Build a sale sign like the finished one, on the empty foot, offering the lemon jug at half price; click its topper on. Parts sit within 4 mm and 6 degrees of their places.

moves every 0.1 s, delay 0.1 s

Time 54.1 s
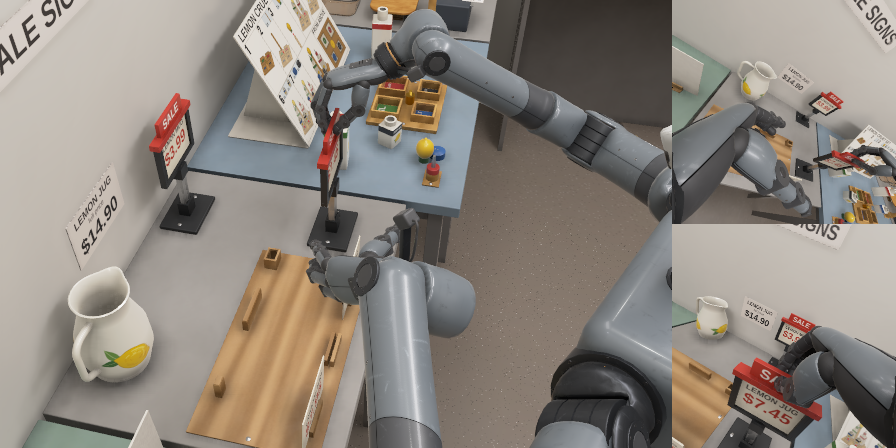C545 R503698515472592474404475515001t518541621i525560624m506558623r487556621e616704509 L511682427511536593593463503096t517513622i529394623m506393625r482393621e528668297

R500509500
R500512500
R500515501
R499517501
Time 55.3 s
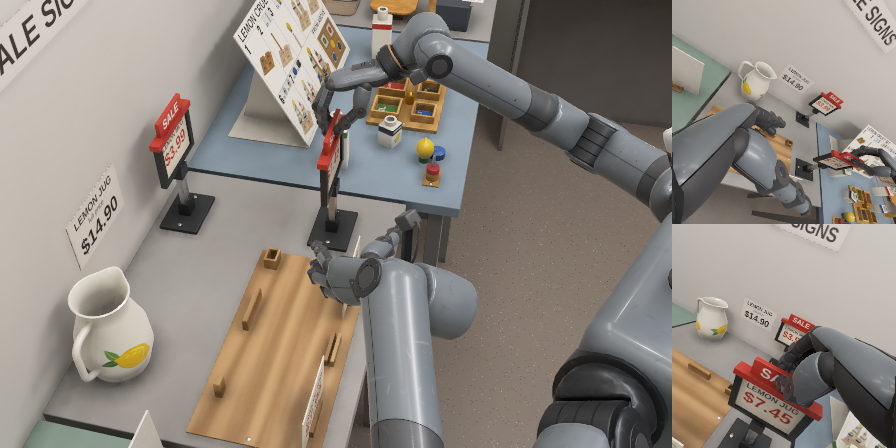C545 R503699515470592474405473515001t518542620i525561624m506559623r487556621e617705509 L511682427511536593593463503096t517513622i529394623m506393625r482393621e528668297

R499498500
R500496500
R500496500500501500500
hold
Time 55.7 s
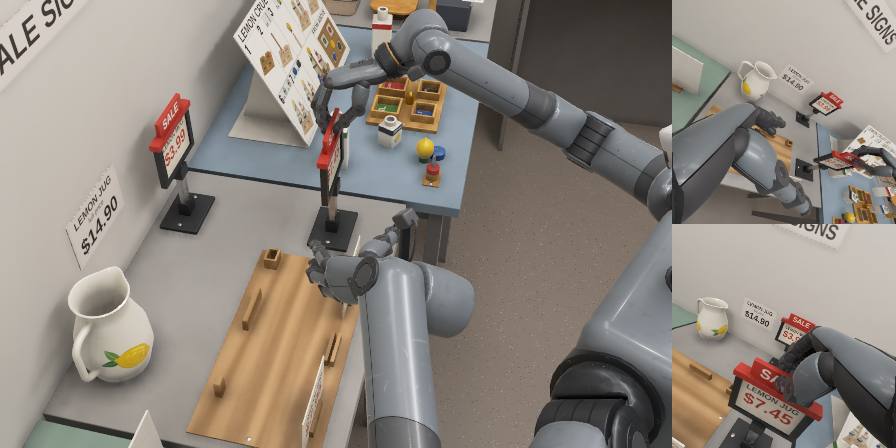C545 R503698516471592473405475516001t518542620i525560624m506559623r487556621e616704509 L511682427511536593593463503096t517513622i529394623m506393625r482393621e528668297

hold
hold
R501502501
R501504501t504527486i498481492m500492497r500495498
R501504500499500501500t501510496i499493498m500497499r500498499
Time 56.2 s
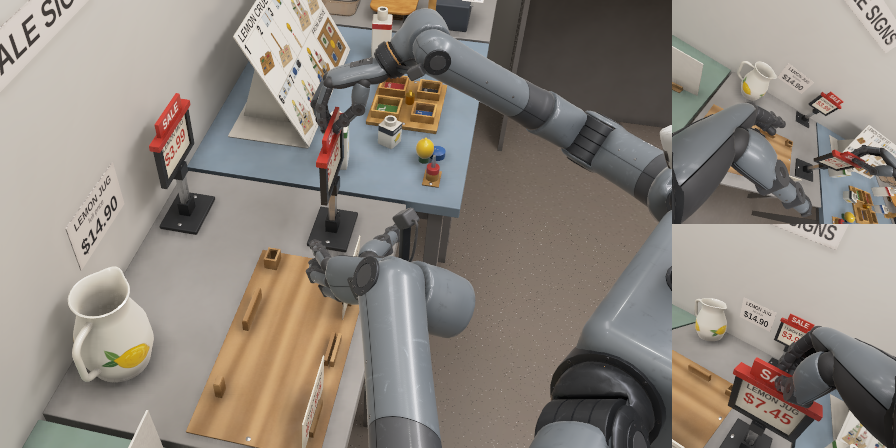C545 R503698516471592474405475516001t518542620i525560624m506559623r487556621e617704509 L511682427511536593593463503096t517513622i529394623m506393625r482393621e528668297

R500502500t500499500i500501500m500501500r500501500
Ri500501500r500502500
R500501500500500499500t500499500i500502500m500502500r500502500
Rt500498500i500502500m500502500r500502500
